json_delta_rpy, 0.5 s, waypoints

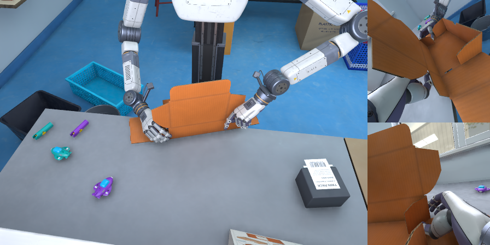R 406 -115 783, 19 84 -51, 91 4 41, 37, tips 18 23 124, 21 75 126, 4 74 125, -13 70 121, -27 71 109. L 358 172 811, 5 5 -100, -43 90 2, 0, tips 33 -78 95, 29 -110 122, 5 -40 64, -10 -38 58, -22 -38 55. Base. Camera 1093 57 1608, -67 -11 -74, -14 99 -1

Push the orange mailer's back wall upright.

{"right": {"position": {"x": 0.4, "y": -0.2, "z": -1.2}, "rotation": {"roll": -0.1, "pitch": -0.1, "yaw": -0.1}, "grip": 0.55, "thumb": {"thumb_x": -2.9, "thumb_y": -9.7, "thumb_z": 0.9}, "index": {"index_x": 0.0, "index_y": 5.6, "index_z": 0.0}, "middle": {"middle_x": 0.0, "middle_y": 6.0, "middle_z": 0.0}, "ring": {"ring_x": 0.0, "ring_y": 12.0, "ring_z": 0.0}, "little": {"little_x": -1.1, "little_y": 12.1, "little_z": 0.0}}, "left": {"position": {"x": -8.0, "y": -62.2, "z": 6.2}, "rotation": {"roll": 5.4, "pitch": -0.3, "yaw": 30.0}, "thumb": {"thumb_x": 0.0, "thumb_y": 0.0, "thumb_z": -0.1}, "index": {"index_x": 0.0, "index_y": 0.1, "index_z": 0.0}, "middle": {"middle_x": 0.0, "middle_y": 0.0, "middle_z": -0.1}, "ring": {"ring_x": -0.1, "ring_y": 0.0, "ring_z": -0.2}, "little": {"little_x": 0.3, "little_y": -0.1, "little_z": 0.1}}}
